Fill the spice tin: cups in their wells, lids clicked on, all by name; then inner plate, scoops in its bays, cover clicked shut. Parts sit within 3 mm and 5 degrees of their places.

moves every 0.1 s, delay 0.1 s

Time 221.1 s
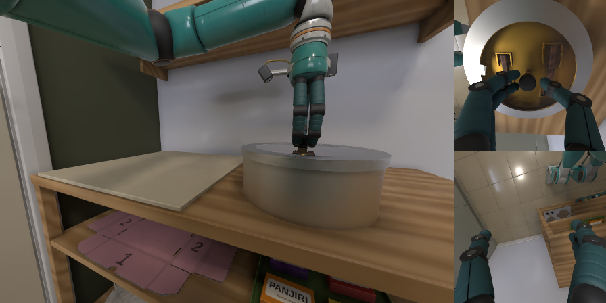C509 R597476209500600500417500556126t500425646i512574647m488574647e605449141 L534504319500600500536500593032t500524644i512476646m488475646e462454339 E534509

L488484491t500506500i500496500m500496500
L476489482t500505500i500496500m500496500
L468494476t500506500i500495500m500494500
L465498474m500496500
L464500473t500506500i500494500m500494500
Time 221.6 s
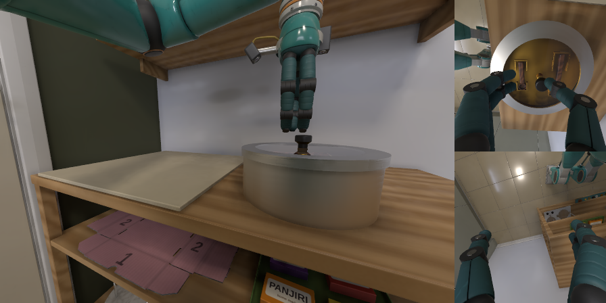C509 R597476209500600500417500556126t500425646i512574647m488574647e605449141 L526497313500600500536500593048t500533645i512468646m488468646e456449339 E534509

L463501473t500504500i500496500
L463500472t500507500i500493500m500493500
L465500473t500504500i500496500m500496500e476493496
L471500479t500505500i500494500m500494500e480492495
L479500485
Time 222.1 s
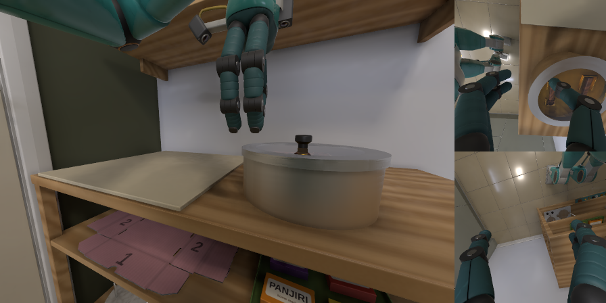C509 R597476209500600500417500556126t500425646i512574647m488574647e605449141 L506497298501600501536499593063t500541645i512461646m488461646e442446337 E534509

L489500492m500497500
hold
hold
hold
L500500500
